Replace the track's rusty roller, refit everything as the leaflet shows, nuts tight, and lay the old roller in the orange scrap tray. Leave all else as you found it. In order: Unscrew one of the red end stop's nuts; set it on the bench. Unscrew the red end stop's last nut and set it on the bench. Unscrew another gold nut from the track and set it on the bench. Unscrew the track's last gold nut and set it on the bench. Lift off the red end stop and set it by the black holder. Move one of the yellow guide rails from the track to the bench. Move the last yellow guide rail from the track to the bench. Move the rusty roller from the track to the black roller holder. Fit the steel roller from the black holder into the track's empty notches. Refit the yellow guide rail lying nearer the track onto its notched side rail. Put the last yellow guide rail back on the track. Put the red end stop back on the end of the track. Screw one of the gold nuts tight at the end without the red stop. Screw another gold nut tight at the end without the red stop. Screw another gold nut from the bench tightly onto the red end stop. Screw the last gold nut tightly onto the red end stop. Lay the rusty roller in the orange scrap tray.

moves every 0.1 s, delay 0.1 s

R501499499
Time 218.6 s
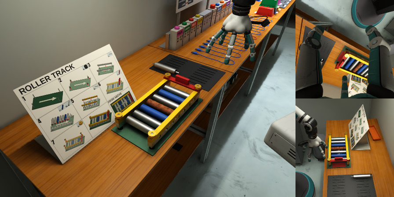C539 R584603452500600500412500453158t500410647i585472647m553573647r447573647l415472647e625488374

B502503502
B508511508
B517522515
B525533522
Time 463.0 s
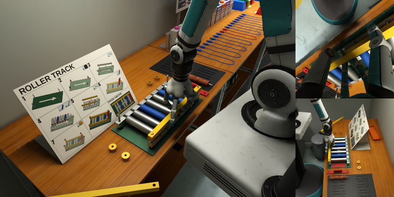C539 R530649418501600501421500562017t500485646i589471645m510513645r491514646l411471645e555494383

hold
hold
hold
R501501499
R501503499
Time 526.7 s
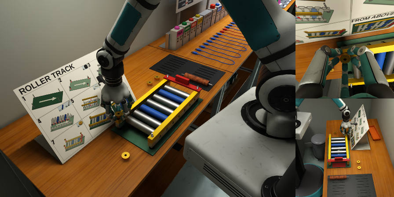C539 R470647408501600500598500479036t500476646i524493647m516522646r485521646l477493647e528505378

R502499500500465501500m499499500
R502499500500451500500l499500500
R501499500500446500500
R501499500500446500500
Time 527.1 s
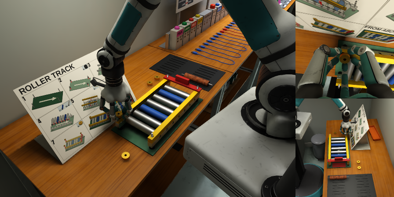C539 R470647408500600500595500532036t500474646i524492647m515521646r485521646l476492647e528505378

R502499500500446500500
R502499499500446500500
R502499499500446500500
R502498500500446500500
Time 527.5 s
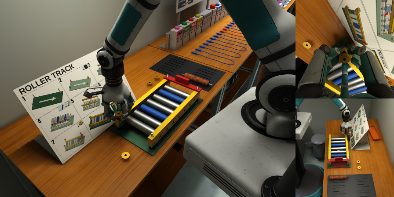C539 R470647408500600500533500594036t500474646i524492647m515521646r485521646l475492647e528505378

R501498500500446500500
R501499500499446500500
R502499500499446500500
R502499500500446500500
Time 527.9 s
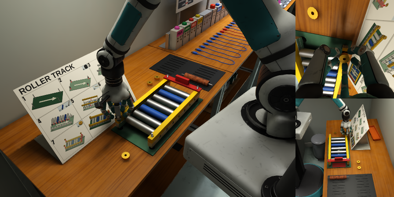C539 R470647408500600500465500594036t500474646i524492647m515521646r485521646l475492647e528505378

R502499500500446500500
R501499500500446500500
R501499500500446500500
R502499500500446500500
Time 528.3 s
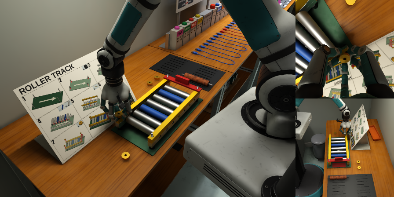C539 R470647408500600500408500540036t500474646i524492647m515521646r485521646l475492647e528505378

R502499500500446500500
R502499500500446501500
R501499499500446500500
R501499499500446500500
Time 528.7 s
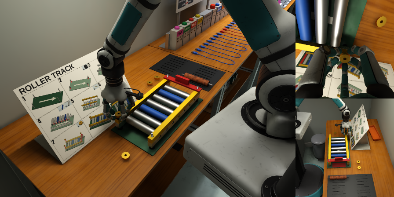C539 R471647408500600500408500462036t500474646i524492647m515521646r485521646l475492647e528505378

R501499500500446500500
R502499500500446500500
R502498500500446500500
R502498500500446500500
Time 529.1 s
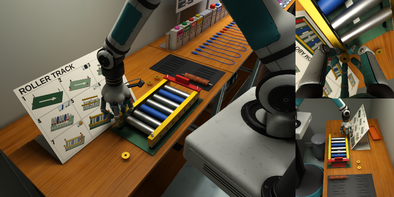C539 R471647408500600500463500407036t500474646i524492647m515521646r485521646l475492647e528505378

R502499500500446500500
R502499500500446500500t500502500i497501500m499499500r501498500l502501500
R502499500500446500500t500504500i495502500m498497500r502496500l505501500
R501499500500450501500t500504500
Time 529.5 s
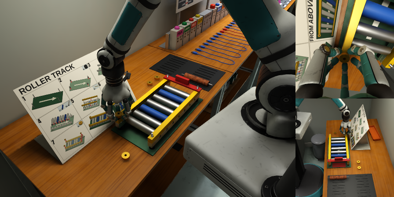C539 R471646408500600500541500409035t500475646i523493647m515521646r485520646l476492647e528505378

R501499500500469501500t500504500i495502500m498497500r503496500l505501500
R502499500500489500500t500504500i494501499m498497500r503496500l500500499
Rt500504500i499500499m498497500l500501499
Rt500499500m498497500r500501500
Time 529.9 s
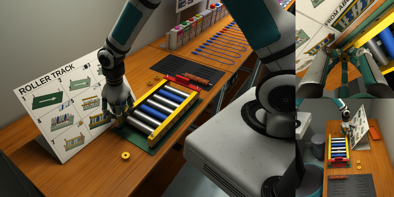C539 R471646408500600500572500430026t500479647i520494647m512517646r487517647l478492647e528505378

Rm497496500r500501499
Rt500504499i495501499m499498499r504496498l503501499
Rt500509497i490503496m496494496r507491495l509503496
Rt500510496i488504495m495493495r508489495l511504495
Ri489503494m494493495r507490494
Rl510503495
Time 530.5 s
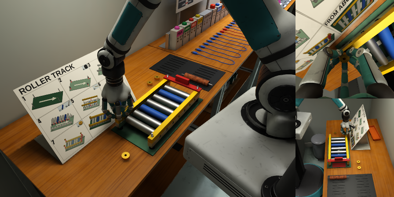C539 R471646408500600500572500430023t500480647i518495646m511515646r488516647l479493646e528505378

Rr507490494
hold
R502499499500511500500
R502499499500533500500
R502499500500548500500
R502499500500553500500t500510495i487503494m493492494r508488493l512503494
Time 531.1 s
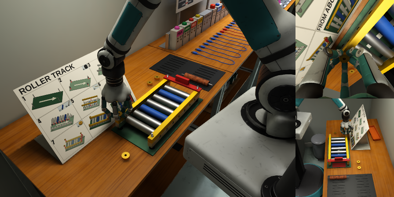C539 R471646408500600500538500408023t500480647i518495646m511515646r488516647l479493646e528505378

R502499500500554500500t500511494i486503493m492490493r509487492l514504493
R502499500500555500500t500512494r510486491
R502499500500555500500
R502499500500554500500i486503492
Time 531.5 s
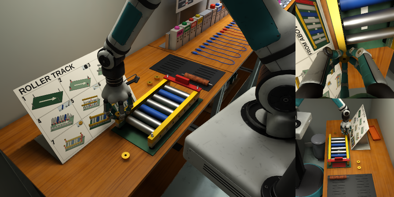C539 R471647408500600500460500409023t500481647i518495646m511515646r488516647l479493646e528505378

R502499500500554500500
R502499500500554500500
R502499501500554500500m491490493r509485491l514502493
R502499501500554500500
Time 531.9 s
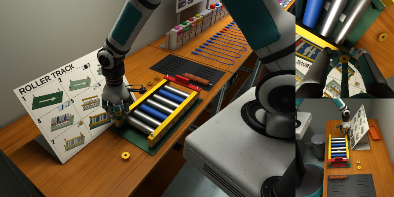C539 R471647408500600500403500475023t500481646i518495646m512515646r489516647l480493646e528505378

R503499500500554500500
R503499500500554500500
R503499501500554500500
R503499501500554500500
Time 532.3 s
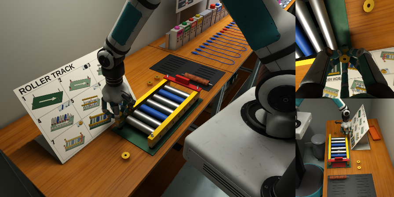C539 R471647408500600500410500543023t500481646i518495646m512515646r489516647l480493646e528505378

R503499500500554500500
R503499500500554500500
R503499500500554500500
R504499500500554500500
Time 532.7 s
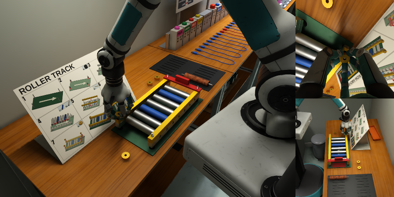C539 R470647408500600500468500595023t500481647i519495646m512515646r489516647l480493646e528505378

R504499500500554500500
R503499500500554500500
R503499500500555500500
R503499500500555500500
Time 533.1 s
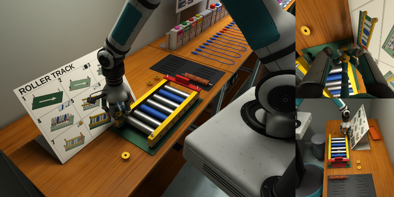C539 R471647408500600500546500589023t500480647i519495646m512515646r489516646l480493646e528505378

R503499499500554500500
R503499499500554500500
R503499499500554500500t500508496i489502495m492493495r506489494l509502496
R503499499500554500500t500502499i497501499m498498499r502497499l503501499
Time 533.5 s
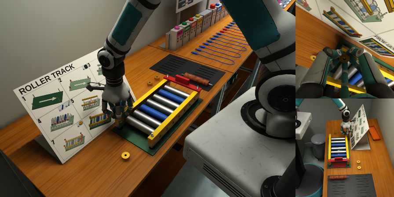C539 R471647408500600500596500529023t500480647i519494646m512515646r489515646l480492646e528505378

R503499499500551500500t500499500i501500500m500501500r500501500l499500500
R502499499500534500500m501501500r500501500
Rr499501500
R502500500500502500500t500500499i501500499m500501499l500500499
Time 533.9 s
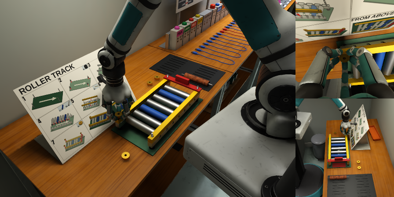C539 R471647408500600500598500480027t500478647i521494647m513516646r488517647l479492646e528505378

Rt500498499i503499499m501503499r498503499l497499499
Rt500495499i505499499m503505500r497504500l495498500
R501499500i504499500m502505501l494499500
R501498500500484500500l497500501
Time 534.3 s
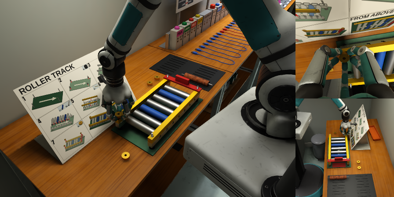C539 R471647408500600500598500480035t500474646i524493646m515520646r486520646l475491646e528505378

R501498500500463500500t500500501m500501501l500501501
R501499500500450500500t500501500l502501500
R501499500500446500500l502501500
R501499500500446500500
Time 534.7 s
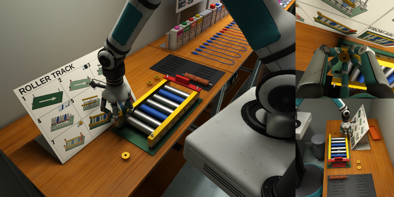C539 R471647408500600500590500543036t500474647i525493646m515521647r485521647l475492646e528505378

R501499500500446500500
R501499500499446500500
R501499500499446500500
R502499500500446500500
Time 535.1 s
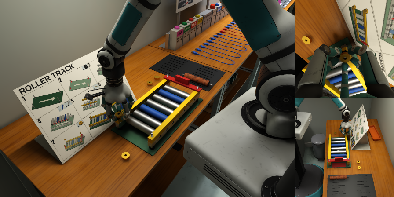C539 R471647408500600500532500595036t500474646i525493646m515521647r485521647l475492646e528505378

R502499500500446500500
R501499500500446500500
R501499500500446501500
R502499500500446500500
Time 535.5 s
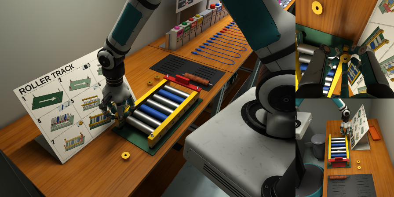C539 R471647408500600500454500589036t500474646i525492646m515521647r485521647l475492646e528505378

R502499500500446500500
R501499500500446500500
R501499500500446500500
R501499500500446500500
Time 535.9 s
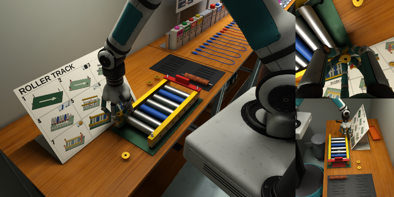C539 R471647408500600500404500529036t500474646i525492646m515521647r485521647l475492646e528505378

R501499499500446500500
R501499500500446500500
R502499500500446500500
R502499500500446500500
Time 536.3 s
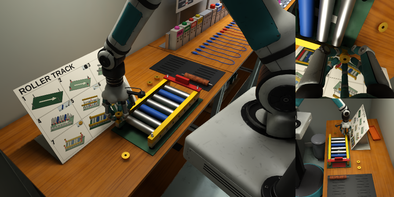C539 R471647408500600500413500451036t500474646i525492646m515521647r485521647l475492646e528505378

R501499500500446500500
R501499500500446500500
R502499499500446500500
R502499499500446500500
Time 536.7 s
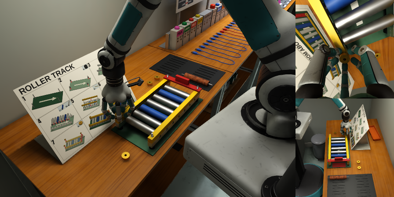C539 R471647408500600500474500403036t500474646i525492646m515521647r485521647l475492646e528505378

R501499500500446500500
R501499500500446500500t500502500i498500500m498498500r502497500l502501500
R501499500500446500500t500504500i496501500m497496500r503496500l505501500
R502499500500451501500t500504500m497496500r503495500
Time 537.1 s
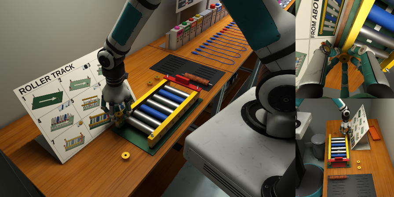C539 R471647408501600500552500414032t500476646i524493646m514519647r487519647l477493647e528505378

R502499500500471501500t500504500i496501500m497496500r503495500l505501500
R502499500500490500500t500504500i496501500m497496500r503495500l500501500
Rt500499500i496501500m497496500r501500499
Rt500499500i498500500m497495500l500500499
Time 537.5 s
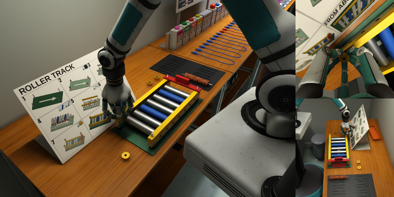C539 R471647408500600500572500431025t500478647i520494647m511515647r487516648l478493647e528505378

R501499500500505500500t500504498i496501498m497496497r505494496l506502497
R501499500500525500500t500509496i491503495m494492494r509489494l512504495
R501499500500544500500t500510496i490504494m493491493r509488494l513504494
R501499500500552501500i490504494m492491493r509488493l513503494
